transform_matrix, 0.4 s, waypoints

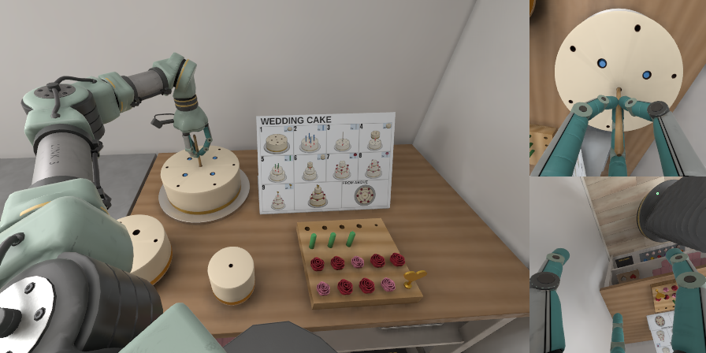R 386 -350 358, 0 0 -100, 0 100 0, 142, tips 0 -82 147, 71 41 147, -71 41 147. L 427 642 164, 2 0 -100, 0 100 0, 2, tips 0 10 146, 7 -3 146, -8 -4 146. Base. Head 42 40. Camera 88 58 606, 57 51 -64, 67 -74 0
right matrix: -1.000 0.001 0.000 0.386 0.001 1.000 0.001 -0.350 0.000 0.001 -1.000 0.358; gripper: 0.142; thumb: 0.000 -0.082 0.147; index: 0.071 0.041 0.147; middle: -0.071 0.041 0.147
left matrix: -1.000 -0.003 0.016 0.427 -0.003 1.000 0.000 0.642 -0.016 0.000 -1.000 0.164; gripper: 0.002; thumb: 0.000 0.010 0.146; index: 0.007 -0.003 0.146; middle: -0.008 -0.004 0.146
base: 0.000 0.000 0.000
head: 0.732 0.697

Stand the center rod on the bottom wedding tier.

right matrix: -1.000 0.001 0.001 0.385 0.001 1.000 0.002 -0.351 -0.001 0.002 -1.000 0.358
left matrix: -1.000 -0.003 0.017 0.427 -0.003 1.000 0.000 0.642 -0.017 0.000 -1.000 0.162; gripper: 0.000; thumb: 0.000 0.011 0.145; index: 0.007 -0.003 0.144; middle: -0.007 -0.001 0.143
head: 0.729 0.698
